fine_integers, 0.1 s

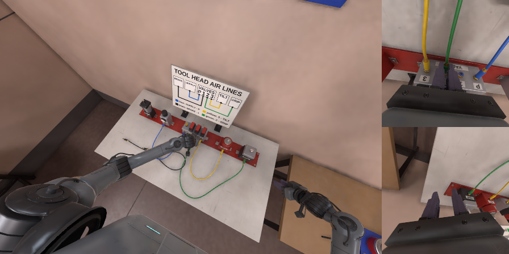R 425 -428 164, 34 22 -91, -53 85 0, 32. L 490 128 63, 41 0 -91, 1 100 0, 11. Base. Camera 214 25 949, 37 17 -91, 42 -91 0
42509,-42759,16428,-7486,26302,1613,3164,48968,12821,6301,155,27225,-1,1130,0,0,0

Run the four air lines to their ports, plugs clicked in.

42490,-42763,16419,-7485,26303,1615,3165,48962,12821,6303,160,27258,31,2730,0,0,0
